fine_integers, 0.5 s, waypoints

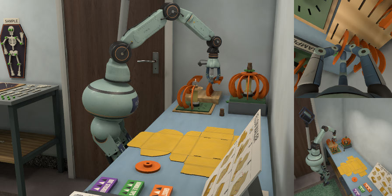R 517 232 914, 0 -3 -100, 16 99 -3, 9, tips 0 -14 146, 10 6 146, -10 6 146. Base. Camera 447 -1857 1307, -16 96 -24, 99 17 -1
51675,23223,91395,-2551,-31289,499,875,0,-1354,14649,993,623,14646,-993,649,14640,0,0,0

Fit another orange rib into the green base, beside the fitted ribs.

51685,23210,94624,-2552,-31289,499,1039,0,972,13376,-1275,-960,12907,1180,-836,13019,-10,-9,0
